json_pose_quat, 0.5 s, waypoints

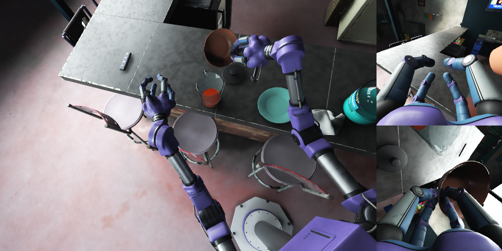R 846 -357 305, 80 17 -58, 60 -7 80, 3, tips 0 -12 177, 10 0 178, 1 11 177, -10 -1 177. L 944 8 349, 87 -47 -16, -19 -62 76, 38, tips 0 29 179, 28 0 178, 0 -29 179, -29 0 179. Camera 415 100 1096, 35 -9 -93, -61 -78 -15
{"right": {"position": [0.846, -0.357, 0.305], "rotation": [0.253, 0.622, 0.635, 0.382], "gripper": 0.003, "thumb": [0.000, -0.012, 0.177], "index": [0.010, 0.000, 0.178], "middle": [0.001, 0.011, 0.177], "ring": [-0.010, -0.001, 0.177]}, "left": {"position": [0.944, 0.008, 0.349], "rotation": [0.411, 0.749, 0.144, 0.499], "gripper": 0.038, "thumb": [0.000, 0.029, 0.179], "index": [0.028, 0.000, 0.178], "middle": [0.000, -0.029, 0.179], "ring": [-0.029, 0.000, 0.179]}}

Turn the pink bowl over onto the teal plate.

{"right": {"position": [0.753, -0.446, 0.313], "rotation": [0.122, 0.736, 0.529, 0.404], "gripper": 0.000, "thumb": [0.001, 0.012, 0.159], "index": [-0.029, -0.006, 0.146], "middle": [-0.002, -0.024, 0.149], "ring": [0.025, 0.000, 0.147]}, "left": {"position": [0.944, 0.007, 0.349], "rotation": [0.411, 0.749, 0.145, 0.499], "index": [0.029, 0.000, 0.178], "ring": [-0.029, 0.000, 0.178]}}
